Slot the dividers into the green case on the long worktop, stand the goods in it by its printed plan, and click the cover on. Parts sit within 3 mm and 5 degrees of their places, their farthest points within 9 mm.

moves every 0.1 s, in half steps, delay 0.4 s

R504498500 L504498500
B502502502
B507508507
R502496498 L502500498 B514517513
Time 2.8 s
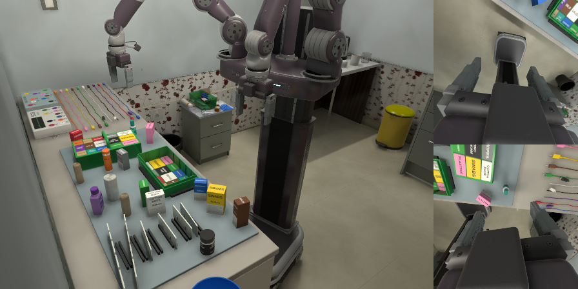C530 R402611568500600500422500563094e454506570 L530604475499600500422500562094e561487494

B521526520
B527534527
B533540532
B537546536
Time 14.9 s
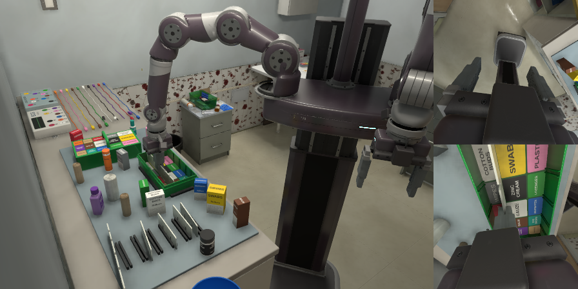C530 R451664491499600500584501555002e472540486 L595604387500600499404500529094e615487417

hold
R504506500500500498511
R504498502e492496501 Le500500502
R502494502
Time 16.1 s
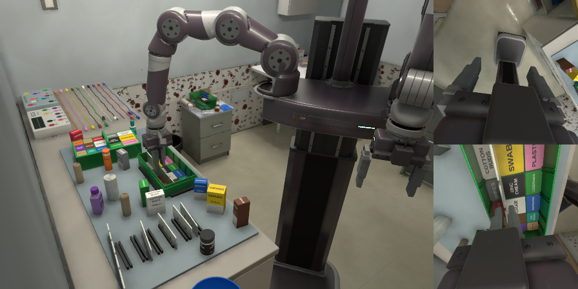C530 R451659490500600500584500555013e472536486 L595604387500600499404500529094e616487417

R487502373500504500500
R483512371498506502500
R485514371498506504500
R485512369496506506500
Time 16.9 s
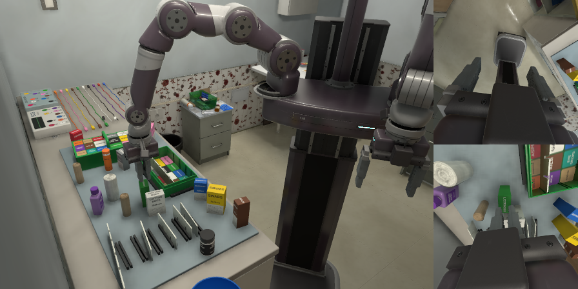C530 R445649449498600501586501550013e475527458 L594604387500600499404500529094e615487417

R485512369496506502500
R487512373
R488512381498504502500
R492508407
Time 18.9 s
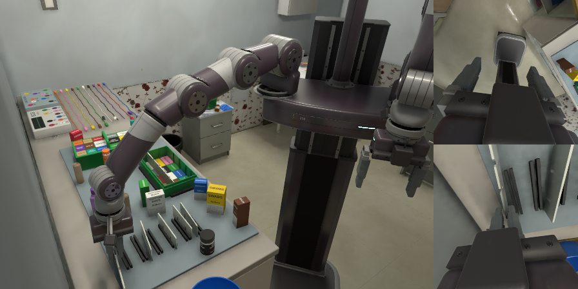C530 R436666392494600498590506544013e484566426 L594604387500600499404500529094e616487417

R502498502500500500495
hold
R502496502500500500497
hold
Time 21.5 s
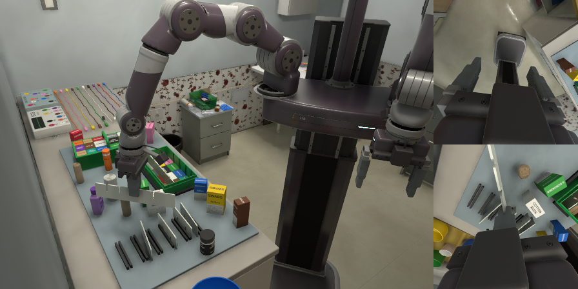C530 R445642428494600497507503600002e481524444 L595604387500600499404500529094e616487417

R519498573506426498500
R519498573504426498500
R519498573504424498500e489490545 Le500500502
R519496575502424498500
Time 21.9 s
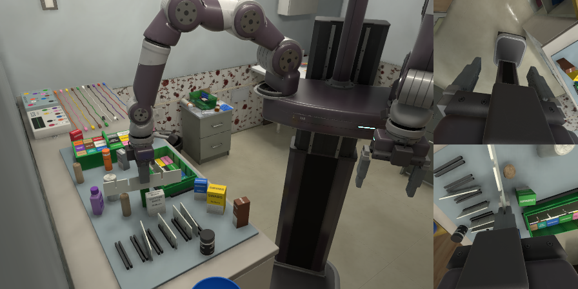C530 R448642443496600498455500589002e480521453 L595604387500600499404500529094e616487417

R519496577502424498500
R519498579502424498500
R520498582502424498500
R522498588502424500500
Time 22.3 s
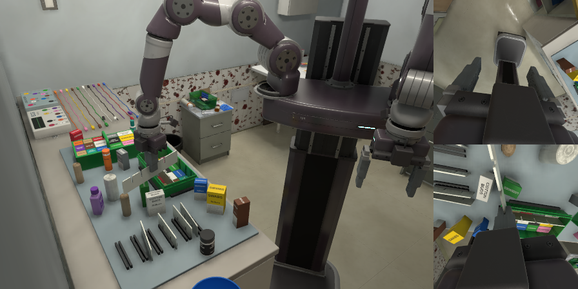C530 R452642458498600499415499553002e479519462 L595604387500600499404500529094e616487417

R522502592502426500500
R522514594502430500500
R522528590502438500500
R516538565502458500500
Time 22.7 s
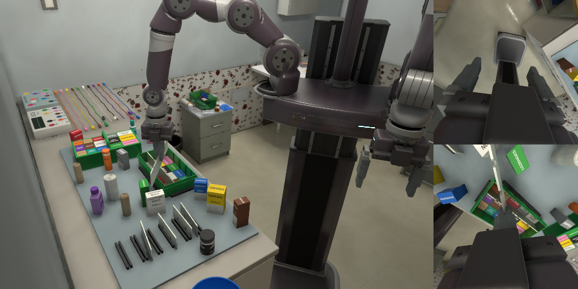C530 R456642474500600499400500501002e478517474 L595604387500600499404500529094e616487417

R509540537502478500500
R505526514
R502508502
hold
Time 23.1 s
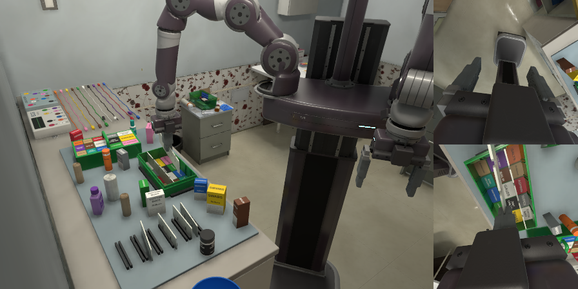C530 R460645493500600500411500453002e479520489 L595604387500600499404500529094e616487417

hold
R502504500
R500512498500500502500
R500518498
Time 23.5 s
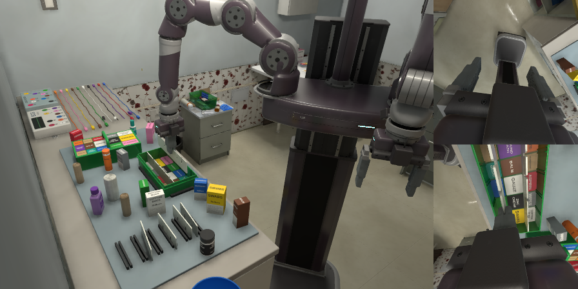C530 R461651498500600500416500445002e478525493 L594604387500600499404500529094e616487417

R502518498
R502518500
R502516500
hold
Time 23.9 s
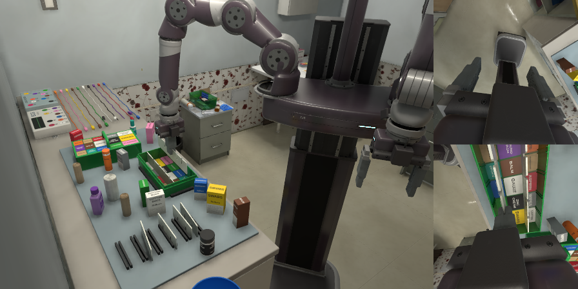C530 R461652498500600501416500445002e477526492 L595604387500600499404500529094e616487417

hold
hold
R502516500
R502530500498500500500
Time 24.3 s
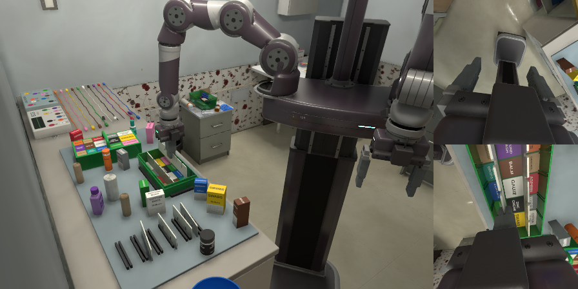C530 R461656497499600501416500445002e476529493 L595604387500600499404500529094e616487417

R502540500
R502544500
R502538500
R502526500
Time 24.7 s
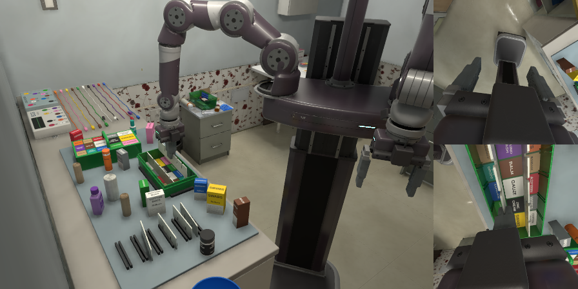C530 R461657497499600501416500445002e476530493 L595604387500600499404500529094e615487417

R502520500
R502518500
R502516500
R502516500
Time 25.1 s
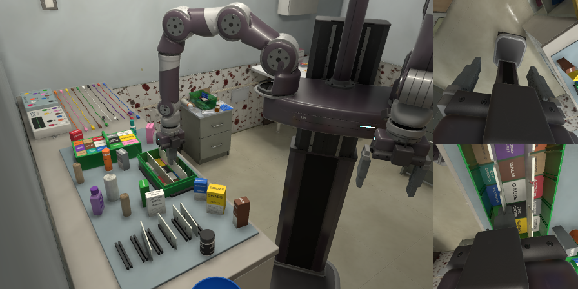C530 R461663497499600500416499445002e474537493 L595604387500600499404500529094e615487417

hold
hold
hold
hold
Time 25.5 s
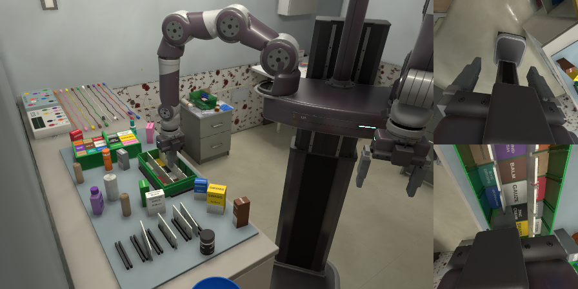C530 R461666497499600500416499445002e474540494 L595604387500600499404500529094e616487417

R502504500500500500511
R502498500
R500492500
R502484500
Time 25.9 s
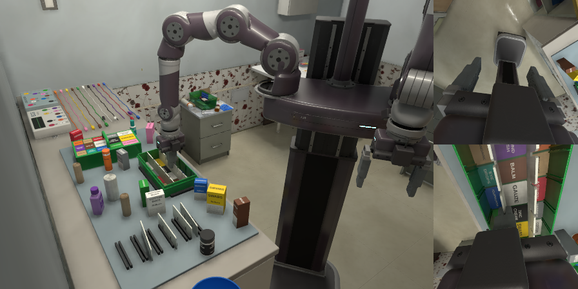C530 R461666497499600500416499445002e474540494 L595604387500600499404500529094e615487417

R504472500
R504456496
R505430484
R510414469
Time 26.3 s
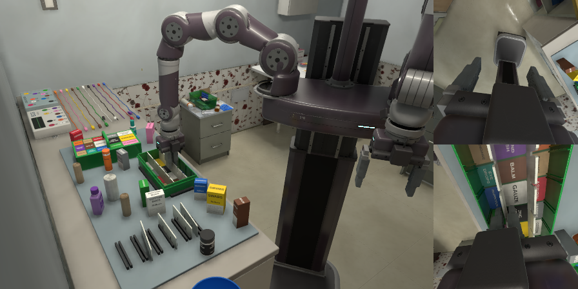C530 R461666497499600500416499445013e474540494 L594604387500600499404500529094e616487417

R516428439
R522454409
R528486388
R531506376
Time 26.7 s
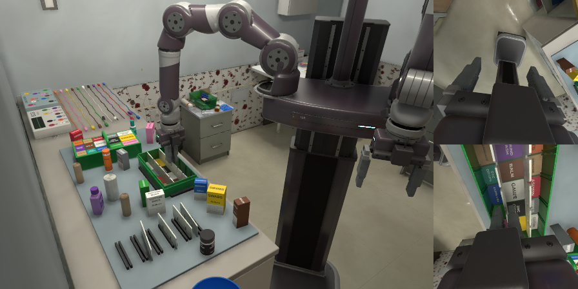C530 R462657496499600500416499445013e476531492 L595604387500600499404500529094e616487417

R531516372500500498500
R529516372
R529514372
R527514372
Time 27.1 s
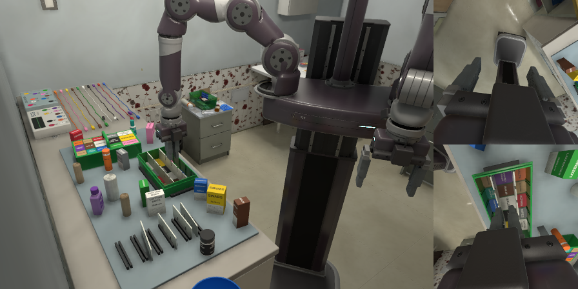C530 R465647480499600500416499445013e478520478 L595604387500600499404500529094e616487417

R525514373
R522514381e538522408
R516510407e537514434
R510504437500498500500e529512458
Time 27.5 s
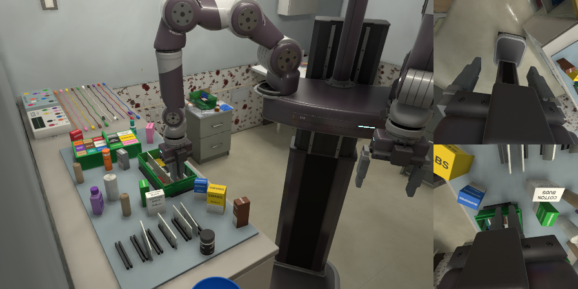C530 R471651454499600501416500445013e479523455 L594604387500600499404500529094e616487417

R504498466e521506481 Le496498496
R503498488500500500500e510502495
Re502500500
hold
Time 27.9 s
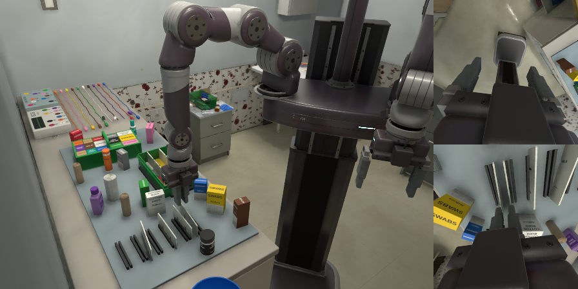C530 R476655431500600500416500445013e485527435 L595604387500600499404500529094e616487417

hold
R502510500
R500526500
R500542500
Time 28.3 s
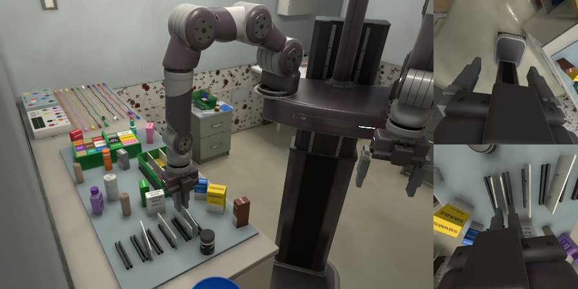C530 R477655426500600500417500445013e488528433 L595604387500600499404500529094e615487417

R500552500
R502546500
R502530500
R504512502
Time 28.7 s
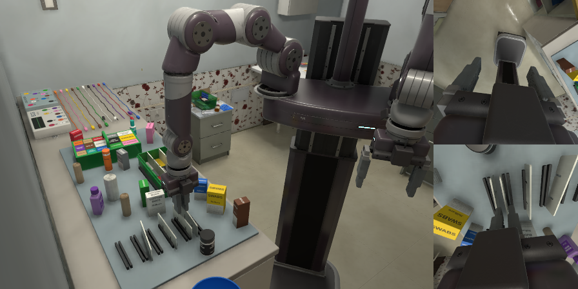C530 R477657426500600500417500445013e487531432 L595604387500600499404500529094e615487417

R504502502
hold
hold
R502498500500500500495
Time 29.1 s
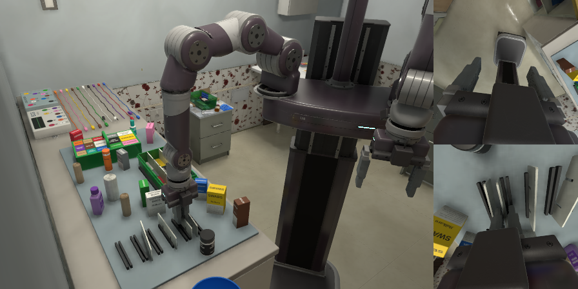C530 R476667426500600500417500445013e485540431 L594604387500600499404500529094e616487417

hold
R502498502500500500497
hold
hold
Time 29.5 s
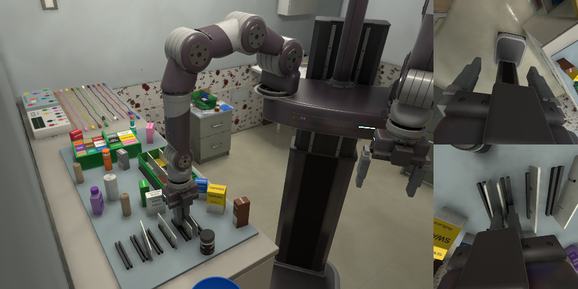C530 R477667426500600500417500445013e485540431 L595604387500600499404500529094e615487417

hold
R502496500500500500497
R502494500
R502488500
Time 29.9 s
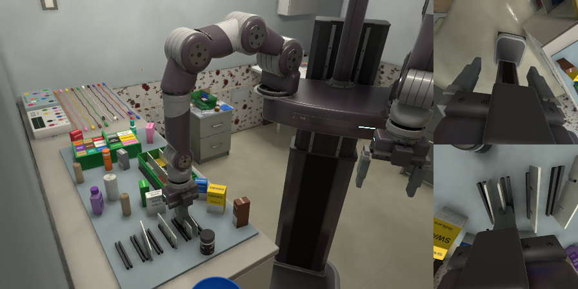C530 R477667426500600500417500445002e485540431 L595604387500600499404500529094e615487417

R502472500500498502504e514476507 Le500500498
R502452502
R499424508500504502500
R498404522500512500500
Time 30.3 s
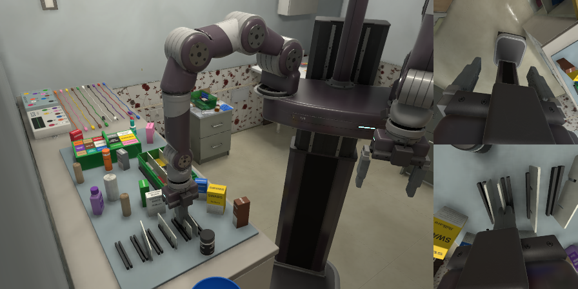C530 R477667426501600500417501445002e485540431 L595604387500600499404500529094e615487417

R493410546500528498500
R485432569500544498500
R480460585500560498500
R478482589502570500500
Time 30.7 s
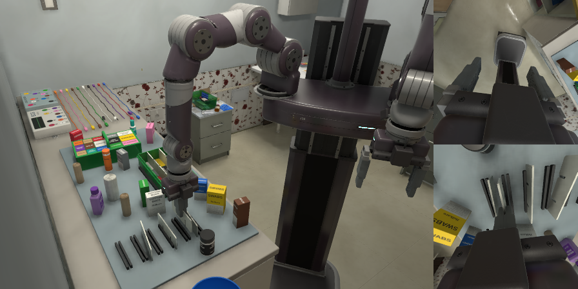C530 R476658426499600500416499445002e488531433 L595604387500600499404500529094e615487417

R480496589502574500500
R480500585502574500500
R482500583500574500500
R480500583500574500500
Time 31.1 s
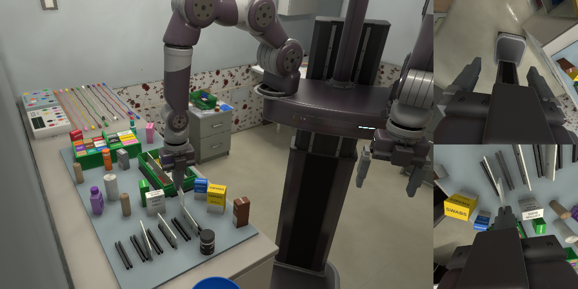C530 R473643439500600499404500471002e488517445 L595604387500600499404500529094e615487417

R480502587502574500500
R480504591502574500500
R477510595502572500500
R478518593500566500500
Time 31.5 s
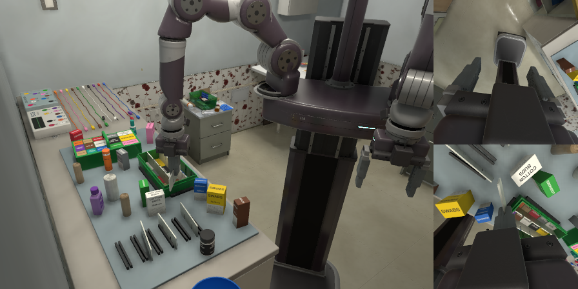C530 R469643456500600500403500523002e483517459 L594604387500600499404500529094e615487417

R483528571500546502500
R491530543502524502500
R499520520502510500500
hold
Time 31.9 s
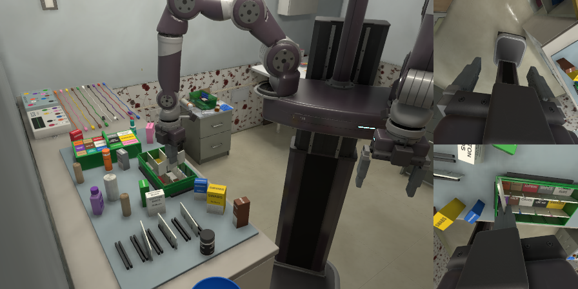C530 R465644474500600500427500569002e480518473 L595604387500600499404500529094e615487417

hold
hold
R502508500
R502516500
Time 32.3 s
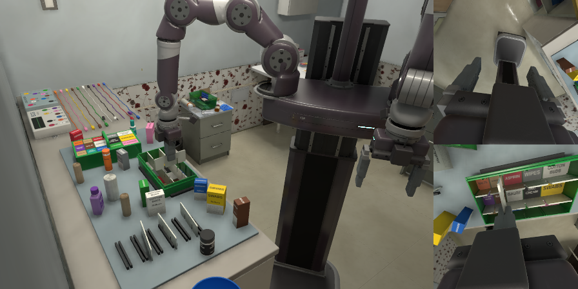C530 R462650484500600500444500583002e478524482 L595604387500600499404500529094e616487417

R502520500500500502500
R502518500
R502518500
R502518500
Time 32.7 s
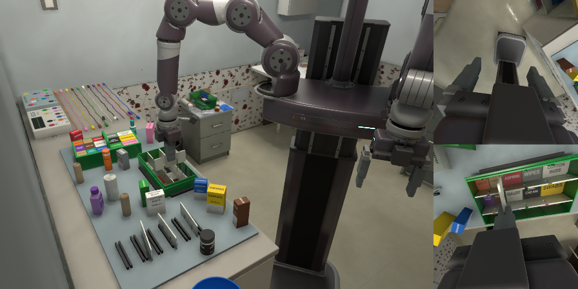C530 R462651484500600500445500583002e478525482 L595604387500600499404500529094e615487417

hold
R502506500
hold
hold
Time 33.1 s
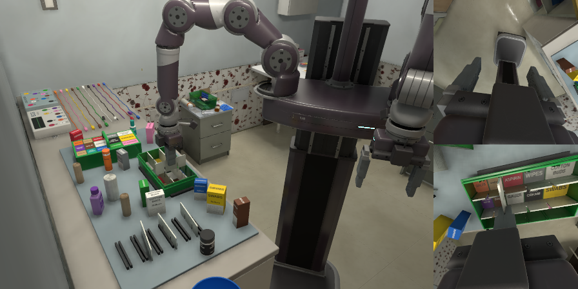C530 R462655484500600500445500583002e476529482 L595604387500600499404500529094e615487417

R502518500
R502532500
R502540500
R502544500
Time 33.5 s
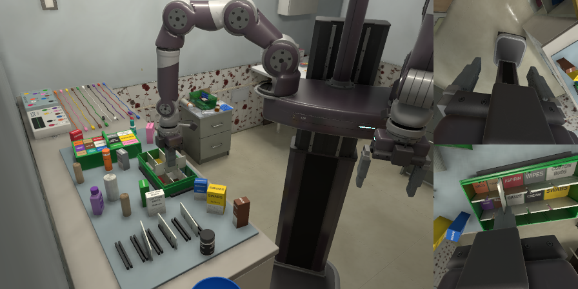C530 R462656484499600500445499583002e476530482 L595604387500600499404500529094e615487417

R500538500
R502528500
R502522500
R502518500
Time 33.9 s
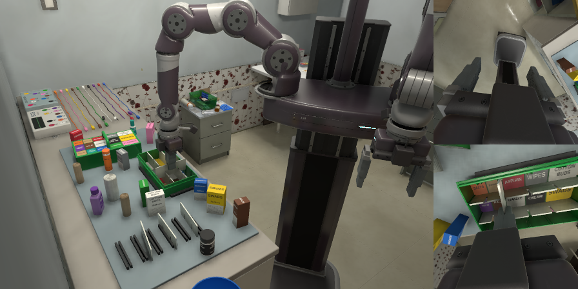C530 R462660484499600500445499583002e475534482 L595604387500600499404500529094e615487417

R500518500
R500516500
hold
R502510500
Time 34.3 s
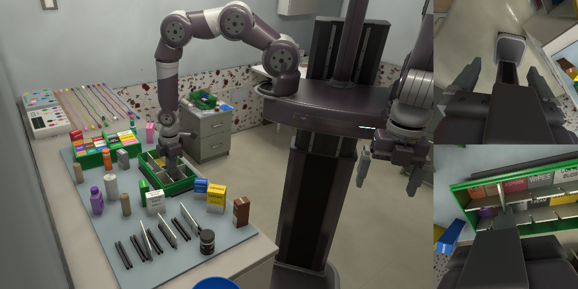C530 R462665484499600500445499583002e474538482 L595604387500600499404500529094e615487417

hold
hold
R502506500500500500511
R502500500
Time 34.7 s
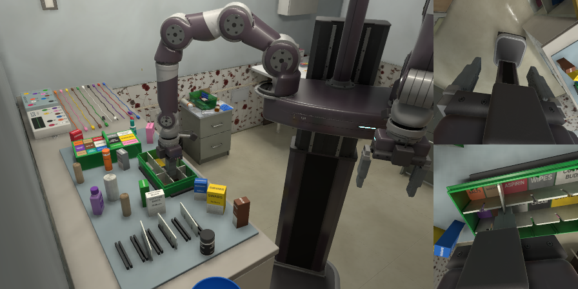C530 R462666484500600500445499583002e474540482 L595604387500600499404500529094e615487417

R500494500
R502484500
R504470500
R502452498
R499428484500492500500
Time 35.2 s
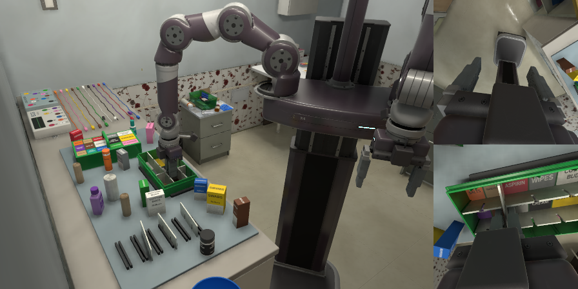C530 R462667484500600500445500583013e474540482 L594604387500600499404500529094e615487417

R499414462500482500500
R495428427500466500500
R493458399500450498500
R490488379500436498500
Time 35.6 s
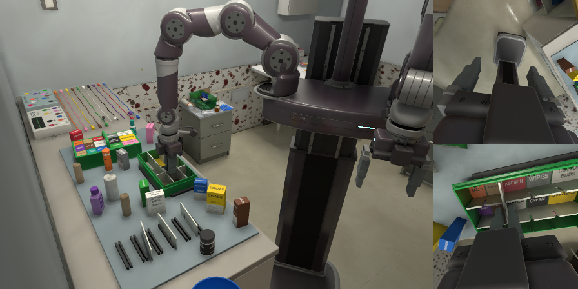C530 R462661484499600500445499583013e475534482 L595604387500600499404500529094e616487417

R487508369500426498500
R487516363498420500500
R488516361498416500500
R489516363498416500500
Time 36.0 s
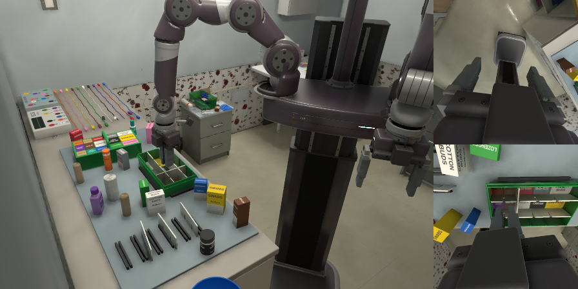C530 R461648471499600501427499569013e479522471 L595604387500600499404500529094e615487417

R489516365498420500500
R489516367498428500500
R491516373498438500500
R493512401498454500500
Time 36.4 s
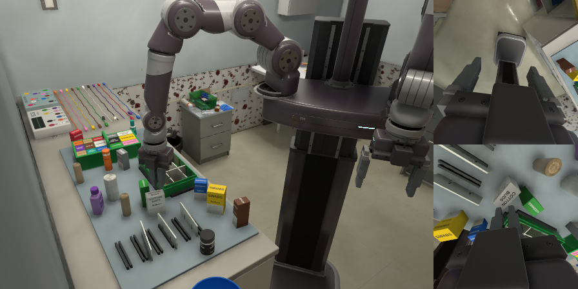C530 R457650444500600501402499521013e480526450 L594604387500600499404500529094e615487417

R497508434498472500500
R498502466
R501500490498496502500
R502498500
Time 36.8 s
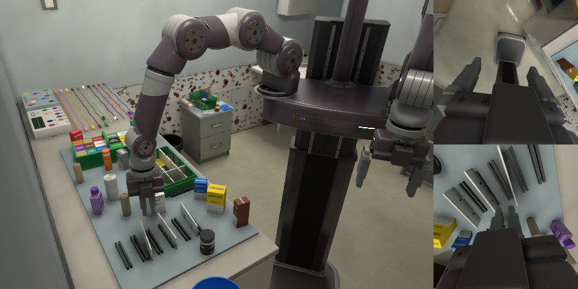C530 R454654416500600501405500470013e484535434 L595604387500600499404500529094e615487417

hold
R502500500
R502510500
R504522502498500498500
